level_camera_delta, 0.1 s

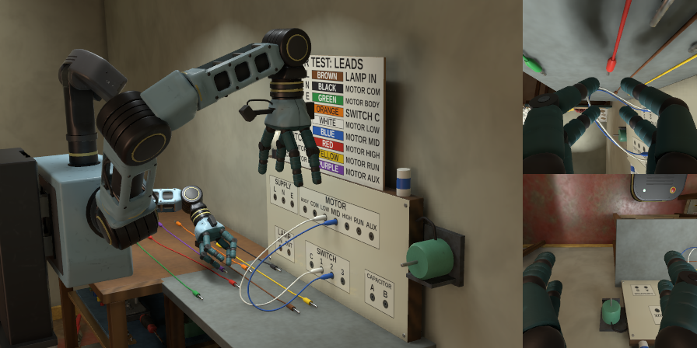R 41 247 1202, 0 100 0, -47 0 88, 112, tips 19 -66 131, 19 66 131, -19 66 131, -19 -66 131. L -123 624 1834, 45 64 -62, 81 0 58, 21, tips 19 19 131, 19 -19 131, -19 -19 131, -19 19 131. Base. Camera 691, -1 20 98, 100 3 0

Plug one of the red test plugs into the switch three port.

R500500500i500500500m500500500 L503504497500500500499i500501500m500500500r500500500 B500500500
